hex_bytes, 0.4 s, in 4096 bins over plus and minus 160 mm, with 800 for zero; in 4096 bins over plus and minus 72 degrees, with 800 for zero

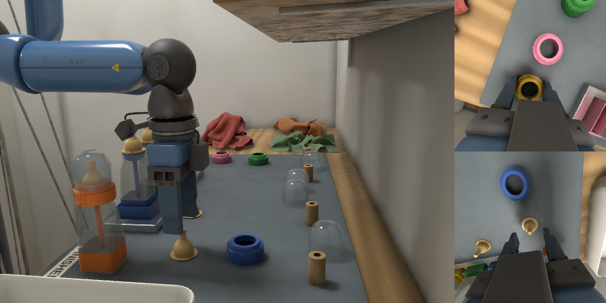R -81 232 539, 0 100 0, -25 0 -97, 52. L -105 277 1092, 34 94 2, 5 0 -100, 55. Base. Camera 306, -1 24 97, 100 5 0

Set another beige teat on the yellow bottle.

802802891800800800720800800800800800800727800800800
